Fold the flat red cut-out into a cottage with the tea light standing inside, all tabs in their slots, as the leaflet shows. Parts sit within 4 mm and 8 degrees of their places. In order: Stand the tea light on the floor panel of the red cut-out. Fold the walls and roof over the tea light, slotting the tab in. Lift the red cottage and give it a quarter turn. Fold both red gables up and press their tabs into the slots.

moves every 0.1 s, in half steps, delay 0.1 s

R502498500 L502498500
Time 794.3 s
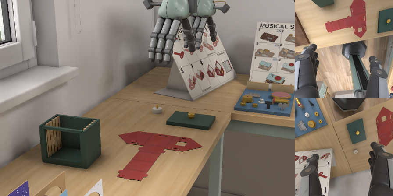C519 R549572612500600500439500421126t500425645i523574647m500574647r477574647e619478626 L519561513501600499561500579126t500576645i523426647m500426647r477426647e525465442

R504504500 L502504500
R504518500e496520500 L504518500e498518504
R502532500e498536498 L504530500e500534504
R502534500e498540498 L502532500e500538504
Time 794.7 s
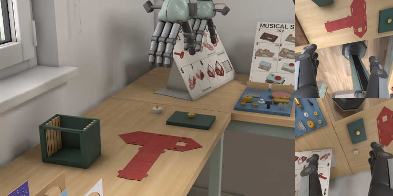C519 R549576612501600500439500421126t500425645i523574647m500574647r477574647e619482626 L519565513501600499561500579126t500576645i523426647m500426647r477426647e525469442

R502524500e498530498 L502524500e500528504
hold
L504500500
hold
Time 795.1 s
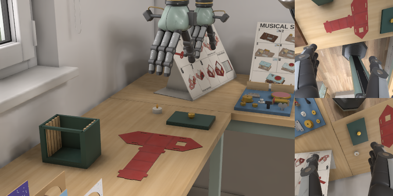C519 R549579612501600500439500421126t500425645i523574647m500574647r477574647e619485626 L519568513501600499561500579126t500576645i523426647m500426647r477426647e525473442

hold
hold
B500501500
B502510498
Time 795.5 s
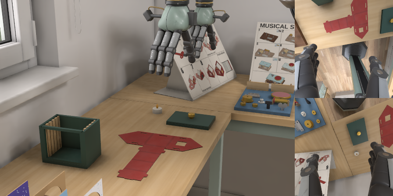C519 R549579612501600500439500421126t500425645i523574647m500574647r477574647e619486626 L519568513501600499561500579126t500576645i523426647m500426647r477426647e525473442

B504525495
B507539491
B508549490
B509552490
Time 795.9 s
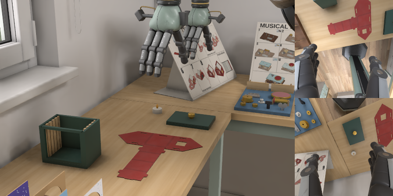C519 R541579604500600500437500422126t500425645i523574647m500574647r477574647e610486616 L508568506501600499563500578126t500576645i523426647m500426647r477426647e513473434

B509549490
B507539491
B504526494
B501510498
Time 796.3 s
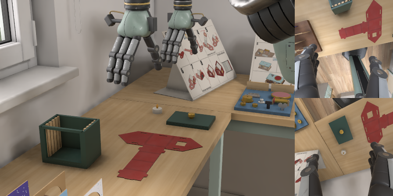C519 R528579593501600500435501424126t500425645i523574647m500574647r477574647e601486605 L493569496501600500565499576126t500576645i523426647m500426647r477426647e497472425

hold
hold
hold
hold
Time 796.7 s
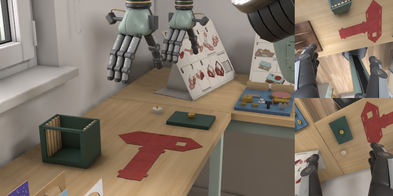C519 R531579595500600500435500424126t500425645i523574647m500574647r477574647e601486605 L495568497501600499565500576126t500576645i523426647m500426647r477426647e498472425

hold
hold
hold
hold
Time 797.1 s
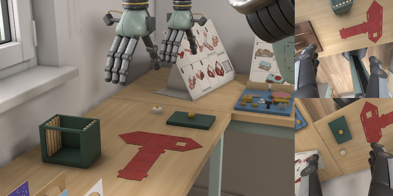C519 R529579594501600500435500424126t500425645i523574647m500574647r477574647e600486604 L494568496501600499565500576126t500576645i523426647m500426647r477426647e497473425

hold
hold
L500498498
L497498494500496500500
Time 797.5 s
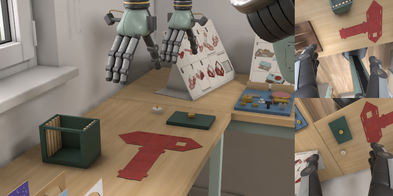C519 R529579594501600500435500424126t500425645i523574647m500574647r477574647e600486604 L494568496501600499565500576126t500576645i523426647m500426647r477426647e497473425

L495496492502492502500
L491496489502490502500
L488494485502486502500e506498485
L484494482504482502500e512496481
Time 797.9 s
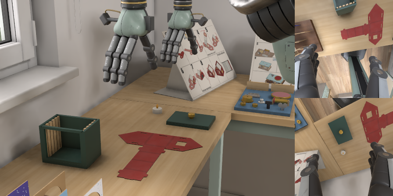C519 R529579594501600500435500424126t500425645i523574647m500574647r477574647e600485604 L492567494500600501558499581126t500576645i523426647m500426647r477426647e498473421

L482492478504480502500e511502475
L477492472504476502500e509506471
L477494470504472502500e511506467
L477496468506470501500e512510465
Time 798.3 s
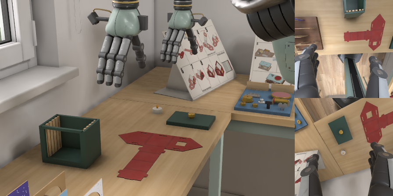C519 R529579594501600500435500424126t500425645i523574647m500574647r477574647e600485604 L486566488499600504543497590126t500576645i523426647m500426647r477426647e501474414

L476496464508468499500e514514458
L478496464508466499500e516514456
L480500464510464497500e516520456
L482506464510462495500e513526454
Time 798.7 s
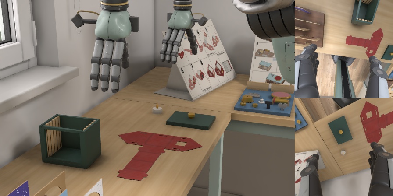C519 R529579594501600500435500424126t500425645i523574647m500574647r477574647e600486604 L481566481499599511518490598126t500576645i523426647m500426647r477426647e504479403

L484508463510460495500e514530456
L487512467511460493500e514536456
L491516471513460491500e512542457
L496520476513460489500e508546461
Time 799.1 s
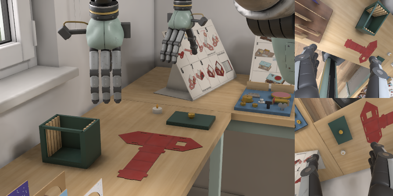C519 R529579594501600500435500424126t500425645i523574647m500574647r477574647e600486604 L477570474500598519487481597126t500576645i523426647m500426647r477426647e508488392

L500524484513462487500e504550465
L503530490512464485500e503554470
L508534497512464483500e499558474
L513534507512468483500e496562478
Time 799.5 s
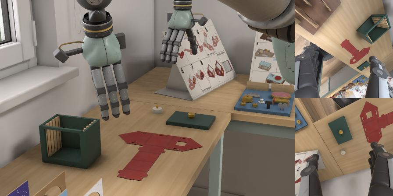C519 R529579594501600500435500424126t500425645i523574647m500574647r477574647e600486604 L477576472505595530457475587126t500576645i523426647m500426647r477426647e509500384

L516534516512470481500e489566489
L521536526512472479500e485570494
L526538535510474477500e478570504
L529536543508478477500e471572513
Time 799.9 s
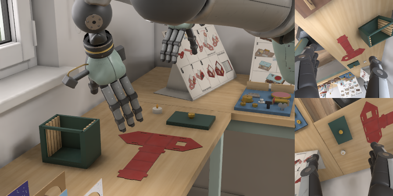C519 R529579594501600500435500424126t500425645i523574647m500574647r477574647e600486604 L481585478513591540436477573126t500576645i523426647m500426647r477426647e506514383

L531532549506482477500e468568521
L534528555504484477500e467562530
Re496502498 L536526555502486480500e466552536
L538522558498490482500e460542542
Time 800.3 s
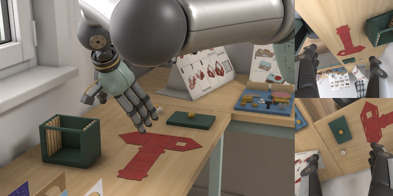C519 R529579594501600500435500424126t500425645i523574647m500574647r477574647e600486604 L488592489523587544424488564126t500576645i523426647m500426647r477426647e499527388

L539518560496492482500e459536551
L540518556494492485500e459526553
L540516552493494487500e461518554
L537510548491496491500e462510558
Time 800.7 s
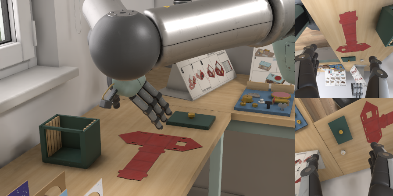C519 R529579594501600500435500424126t500425645i523574647m500574647r477574647e600486604 L497596502531585542420500559126t500576645i523426647m500426647r477426647e491533399

L535510543487496493500e462502562
L530510537485496495500e462488564
L525510532484496500500e468484562
L521508526484496502500e472478559
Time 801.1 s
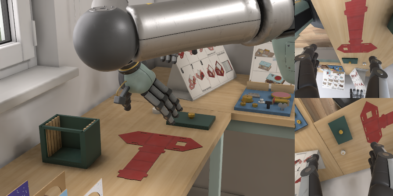C519 R529579594501600500435500424126t500425645i523574647m500574647r477574647e600486604 L503599510533589533418509556126t500576645i523426647m500426647r477426647e484531412

L516508520484496504500e474470557
L509506513483496508500e478468557
L505506508483494510500e483464552
L500504504483494510500e487458552
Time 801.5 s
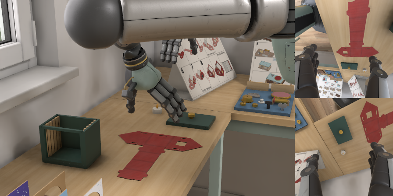C519 R529579594501600500435500424126t500425645i523574647m500574647r477574647e600485604 L505601513527594522415512552126t500576645i523426647m500426647r477426647e479524424

L494504501483492510500e489460545
L490502497485492512500e494460541
L487498495485492514500e496458541
L483496492485492514500e498458536
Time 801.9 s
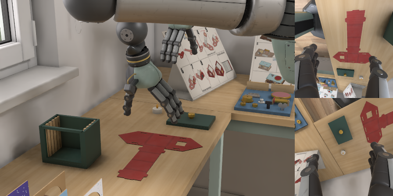C519 R529579594501600500435500424126t500425645i523574647m500574647r477574647e600486604 L502602512517598512411510545126t500576645i523426647m500426647r477426647e478515433

L481496492489492513500e501464528
L481496492489492513500e501466524
L483496490491494511500e505466526
L483494492493494511500e504470522
